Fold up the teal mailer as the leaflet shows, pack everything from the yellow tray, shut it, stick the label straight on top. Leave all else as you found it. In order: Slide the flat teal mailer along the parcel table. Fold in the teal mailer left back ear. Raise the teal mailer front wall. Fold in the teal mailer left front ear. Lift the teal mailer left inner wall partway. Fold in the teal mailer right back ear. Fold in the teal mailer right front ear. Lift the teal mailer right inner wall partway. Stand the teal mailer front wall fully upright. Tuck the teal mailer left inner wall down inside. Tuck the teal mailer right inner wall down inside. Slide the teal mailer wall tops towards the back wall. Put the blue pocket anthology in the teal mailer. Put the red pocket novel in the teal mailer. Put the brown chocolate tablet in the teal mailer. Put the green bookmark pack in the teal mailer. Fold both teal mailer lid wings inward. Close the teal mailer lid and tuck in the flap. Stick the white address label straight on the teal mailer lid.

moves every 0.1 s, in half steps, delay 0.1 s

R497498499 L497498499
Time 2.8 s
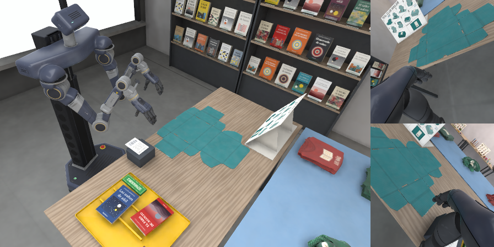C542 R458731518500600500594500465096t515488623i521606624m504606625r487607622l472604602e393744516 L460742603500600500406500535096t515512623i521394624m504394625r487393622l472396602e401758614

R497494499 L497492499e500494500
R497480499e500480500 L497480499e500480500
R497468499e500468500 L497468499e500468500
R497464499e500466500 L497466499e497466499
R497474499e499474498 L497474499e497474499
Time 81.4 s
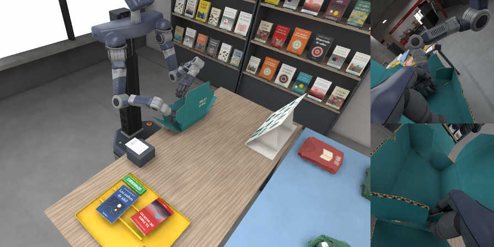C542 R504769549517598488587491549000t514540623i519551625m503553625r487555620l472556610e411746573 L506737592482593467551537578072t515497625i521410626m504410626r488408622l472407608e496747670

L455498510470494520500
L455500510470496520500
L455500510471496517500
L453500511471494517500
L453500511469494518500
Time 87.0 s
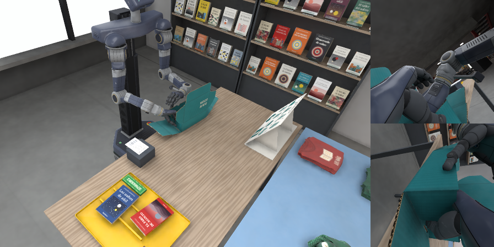C542 R503769548555574461568488572000t516542622i521554626m503553626r487554620l472553609e405752595 L490747573463550422522586545066t515494625i521413626m504413626r488412622l473411609e474753686

L523494586498490501500t500490500i500510500m500506500r500510500l500505500
L543498581498486501500t500498500i500505500m500505500r500505500l500504500
L555500574497484499500t500498500i500503500r500504500l500503500
L557502573497484499500i500502500m500502500
L558500575497482502500t501493499i500505499m500502499
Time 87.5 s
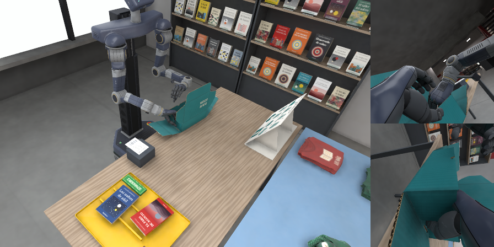C542 R503769548555574461568488572000t516542622i521554626m503553626r487554620l472553609e405752595 L500746594472549417516587546045t515484625i521424626m504424626r488424622l473422609e461752693

L560500574497482502500t500498500i500500499m500500499
L559502572497482499500i500499500
L559506572497484499500
L559518570498484501500
L558532563498484501500
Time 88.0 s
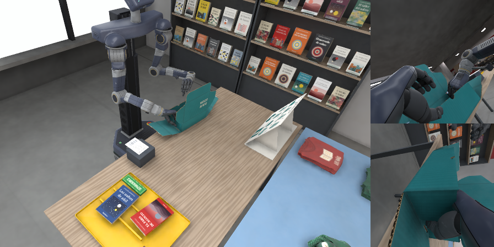C542 R503769548555574461568488572000t516542622i521554626m503553626r487554620l472553609e405752595 L516747614486546412508589545042t515482625i521425625m504425625r488424622l473422609e457751691

L557546557498484501500
L555554551498486501500
L553558548500486500500
L553560548500486500500
L553562548500486500500
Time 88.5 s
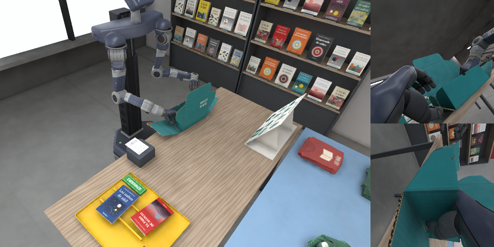C542 R503769548555574461568488572000t516542622i521554626m503553626r487554620l472553609e405752595 L532761629499544410501590544042t515482625i521425625m504425625r488424622l473422609e463753687

L555556539500488500500
L559544519500490500500
L562528491500492500500
L562508459
L552496446
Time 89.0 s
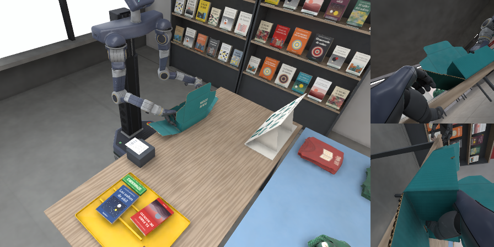C542 R503769548555574461568488572000t516542622i521554626m503553626r487554620l472553609e405752595 L549772634507543410496590543042t515482625i521425625m504425625r488424622l473422609e478753683

L526494466
Lt493496499
R501524506497498499500 Lt491493499
L505500493t489492499
Lt488491499
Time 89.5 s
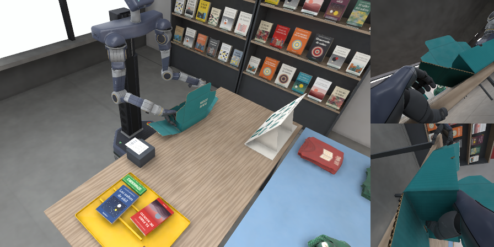C542 R503769548555574461568488572000t516542622i521554626m503553626r487554620l472553609e405752595 L553771629507544410496590544047t523487624i521425625m504425625r488424622l473422609e481752682

L501498497t487490499
L487498510t485489498
R499524505 L479486512496500498500t486488498
L481460495496504498500t490488498
L485440474495506496500t495486498
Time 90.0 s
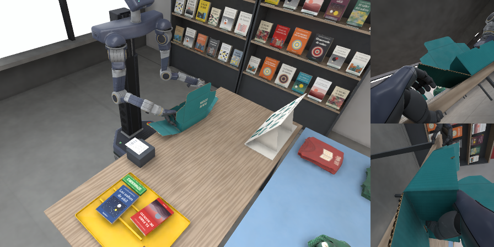C542 R503769548555574461568488572000t516542622i521554625m503553626r487554620l472553609e404752595 L550770629505544410496590543054t508494624i521425625m504425625r488424622l473422609e477753683

L492434458494508497500t499477498
L493436448495510496500t502467498
L491452438498514497500t496471496
L476464440500520500500t504496500
L468468445500520500500t505509502
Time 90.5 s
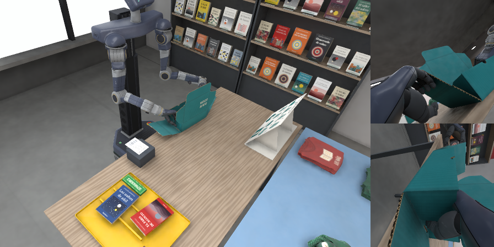C542 R503769548555574461568488572000t516542622i521554626m503553626r487554620l472553609e405752595 L546755616495541409502591541029t510469622i521426625m504425625r488424622l473422609e478753682

L463476445500520500500t504512502i500499500
L465484444502522499500t502508501
L472490449508522498500
L486494460516524495500
L495496471522526494500
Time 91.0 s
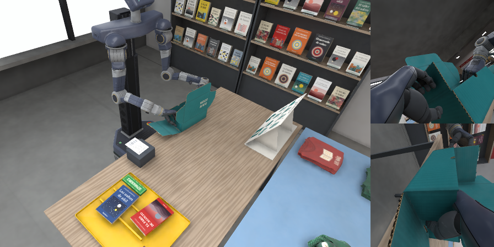C542 R503769548555574461568488572000t516542622i521554626m503553626r487554620l472553609e405752595 L538751603477547415512588545040t515481624i521426625m504425625r488424622l473422609e484752679

L498498473525524492500
L496502473526522489500i500497500
L496504473528522488500i500496501
L497506474530520487500
L498506476529518486500
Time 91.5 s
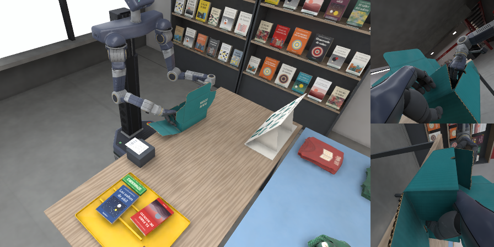C542 R503769548555574461568488572000t516542622i521554625m503553626r487554620l472553609e405752595 L537752597466568435531574560042t515481624i521424625m504425625r488424622l473422609e497748674

L496508477528518484500
L497508479529518483500
L498508480529516483500
L496508481528514481500i500501500m500500501
L495510480527512479500i500502499
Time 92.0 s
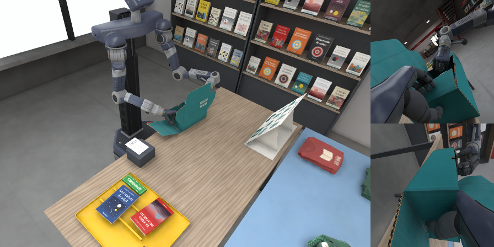C542 R503769548555574461568488572000t516542622i521554626m503553626r487554620l472553609e405752595 L537754593470587460552550570042t515481624i521423626m504425624r488424622l473422609e507742668

L496510481526512478500
L498512485526512478500i500501500
L499514487526512478500
L498514489526508478500
L499514494526504478500m499501501e515488494
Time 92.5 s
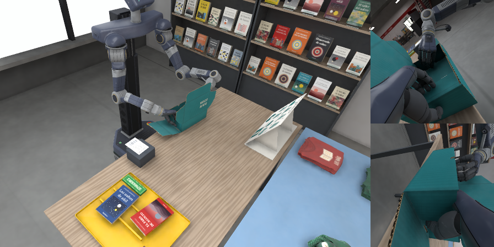C542 R503769548555574461568488572000t516542622i521554626m503553626r487554620l472553609e405752595 L537758590487598485567520572042t515481624i521425626m504424625r488424622l473422609e513737663

L499514498521500481500
L500508500512498488500
hold
hold
L504508502503500498500t500498500i500503500m500502500r500503500l500502500
